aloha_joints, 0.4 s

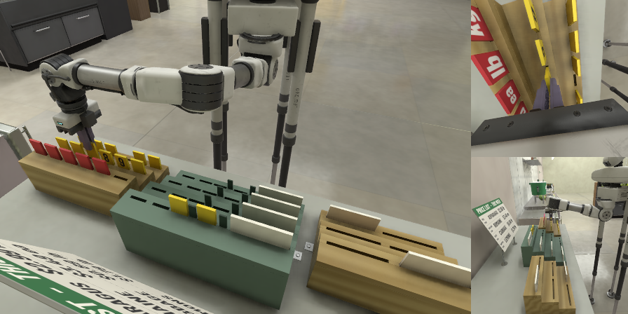R joints 17 103 92 92 77 87 0, 485 -489 128, 0 -1 -100, -95 31 0, 5. Torso joints 649. Base. Camera 1110 -39 623, -77 -3 -64, -5 100 1
[0.293, 1.796, 1.603, 1.609, 1.348, 1.526, -0.009, 0.04, 0.649, 0.000, 0.000, 0.000]

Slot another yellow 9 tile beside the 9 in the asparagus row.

[0.220, 1.866, 1.493, 1.599, 1.273, 1.632, 0.044, 0.00, 0.649, 0.000, 0.000, 0.000]
